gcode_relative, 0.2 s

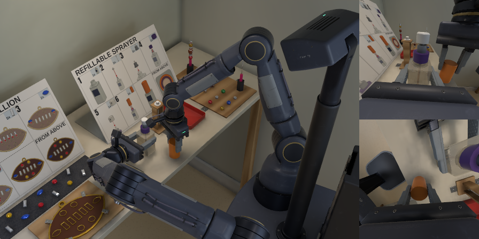R 445 -138 61, 0 0 -100, 88 -48 0, 40. L 546 -121 71, -22 -96 -14, -97 22 0, 49. Base. Camera -91 856 1214, 34 -66 -67, -89 -46 0

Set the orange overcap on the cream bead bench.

T1 G91 G1 X-0.2 Y0.1 Z-8.4 A0.0 B0.0 C0.0 S30.7
T2 G91 G1 X0.0 Y0.0 Z0.0 A0.0 B0.0 C0.0 S39.7
